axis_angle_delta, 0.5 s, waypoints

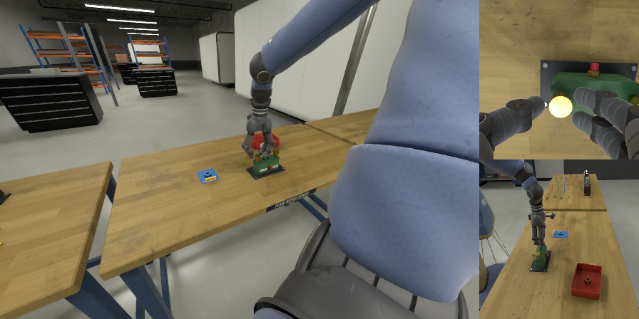R 506 -603 107, 0 -1 -100, -37 -93 1, 32, tips 0 -28 176, 15 26 178, -15 27 178. Camera 115 -73 477, 59 -62 -52, -73 -69 0

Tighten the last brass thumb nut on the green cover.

position: -0.2 0.0 -0.1; rotation: -0.01 0.01 1.00 49.5; gripper: 3.2; thumb: 0.0 0.0 0.0; index: 0.0 0.0 0.0; middle: 0.0 0.0 0.0
